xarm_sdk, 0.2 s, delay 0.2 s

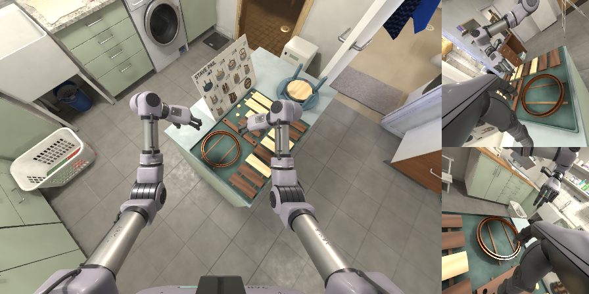R 557 -149 155, 4 4 -100, 4 100 4, 84, tips 15 -3 124, 25 93 126, 5 97 125, -11 40 66, -27 38 59. L 572 152 204, 14 -13 -98, 5 99 -12, 85, tips 15 4 124, 25 -94 126, 5 -97 125, -11 -40 66, -27 -37 60. Base. Head 0 69. Camera 216 0 856, 36 0 -93, 0 -100 0
right.set_servo_cartesian([557.0, -149.0, 155.2, 177.7, 2.5, 177.8])
right.set_gripper_position(740)
right.move_thumb(15.1, -3.5, 124.4)
right.move_index(24.7, 92.6, 125.9)
right.move_middle(5.0, 97.5, 125.2)
right.move_ring(-11.3, 39.7, 66.4)
right.move_little(-27.1, 37.7, 59.2)
left.set_servo_cartesian([571.8, 151.7, 203.9, -172.9, 8.3, 178.1])
left.set_gripper_position(751)
left.move_thumb(15.2, 4.2, 124.1)
left.move_index(24.8, -94.1, 125.8)
left.move_middle(5.0, -97.1, 124.9)
left.move_ring(-11.3, -39.8, 65.8)
left.move_little(-27.0, -37.5, 59.7)
base.move(0.0, 0.0, 0.0)
head.move(0.1, 68.8)

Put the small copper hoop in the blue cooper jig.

right.set_servo_cartesian([533.5, -108.8, 85.6, 174.6, 0.5, 179.2])
right.set_gripper_position(473)
right.move_thumb(15.0, 13.8, 124.3)
right.move_index(23.4, 80.0, 125.4)
right.move_middle(5.0, 79.3, 125.3)
right.move_ring(-11.2, 39.4, 66.7)
right.move_little(-26.9, 37.7, 59.3)
left.set_servo_cartesian([541.0, 114.2, 100.2, -173.5, 8.1, 179.4])
left.set_gripper_position(530)
left.move_thumb(15.4, -7.1, 124.4)
left.move_index(23.4, -79.9, 125.5)
left.move_middle(5.0, -78.9, 125.2)
left.move_ring(-11.2, -39.8, 65.7)
left.move_little(-26.9, -37.5, 59.8)
base.move(-0.1, 0.0, 0.0)
